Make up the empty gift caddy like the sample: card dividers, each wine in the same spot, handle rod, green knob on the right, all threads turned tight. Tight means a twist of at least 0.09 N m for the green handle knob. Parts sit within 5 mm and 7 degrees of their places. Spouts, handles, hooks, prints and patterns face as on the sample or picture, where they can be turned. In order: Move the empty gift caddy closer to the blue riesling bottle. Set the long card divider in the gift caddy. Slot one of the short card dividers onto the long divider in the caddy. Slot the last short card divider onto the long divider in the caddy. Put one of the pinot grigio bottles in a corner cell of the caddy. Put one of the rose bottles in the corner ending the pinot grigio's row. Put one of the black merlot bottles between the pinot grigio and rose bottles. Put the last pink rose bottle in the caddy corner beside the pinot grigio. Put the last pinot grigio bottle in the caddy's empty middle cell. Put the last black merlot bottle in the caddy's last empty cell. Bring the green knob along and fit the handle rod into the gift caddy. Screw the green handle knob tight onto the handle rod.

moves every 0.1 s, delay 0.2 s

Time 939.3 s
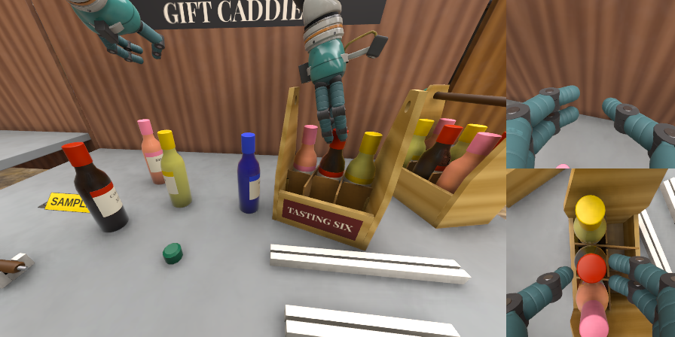C529 R543524334528594483455498411034t500474645i512525646m488525646e572453286 L440492369494541591600500507022t500520645i512481647m488481646e387458269 E502529

R498479501
R498479501
R498483502
R498489501
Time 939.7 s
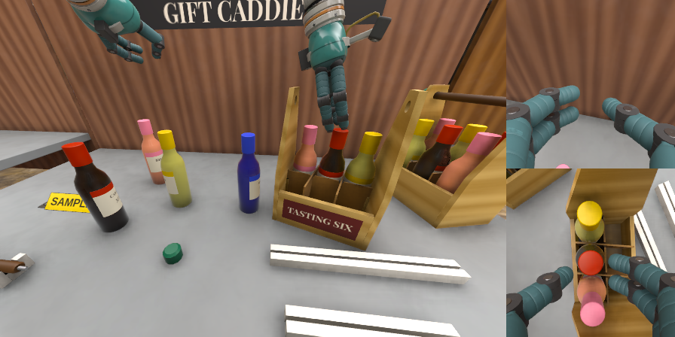C529 R542517334528595483455498411034t500474645i512525646m488525646e571450286 L440492369493541591600500507022t500520645i512481647m488481646e387458269 E502529

R499494500
hold
hold
Lt500501500i500498500m500499500
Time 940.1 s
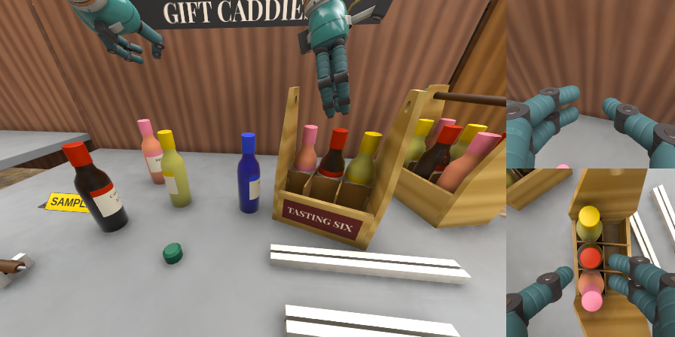C529 R541512334528594483455498411034t500474645i512525646m488525646e570449285 L440492369493541591600500507022t500520645i512481647m488481646e387458269 E502529

R499497497 L500503497499498500500t500510500i500490500m500490500
R497494492500501500500 L501508494498494500500t500517500i500483500m500483500
R494491486500505499500 L501517491497489500500i500485500m500485500
R492490480499510498500e502488496 L502525488496484499500
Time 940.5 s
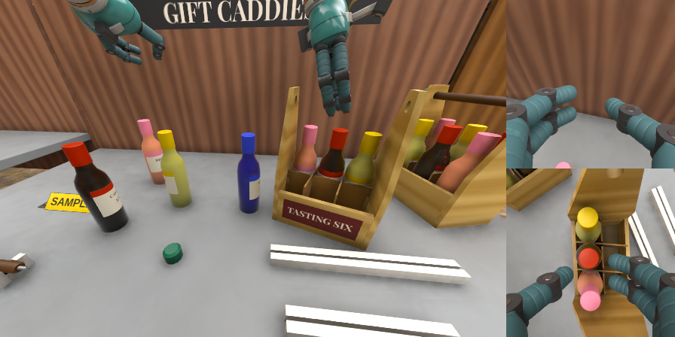C529 R541511332528594483454498411034t500474645i512525646m488525646e571448285 L440493367490543590599500511039t500529645i512473647m488473647e388458270 E502529

R494491475499517497500e504487496 L502533486494479498500
R498492472499522497500 L502538484493476498500
R504494471501525498500 L501536483493475498500
R509495470504526500500 L500530483494477497500
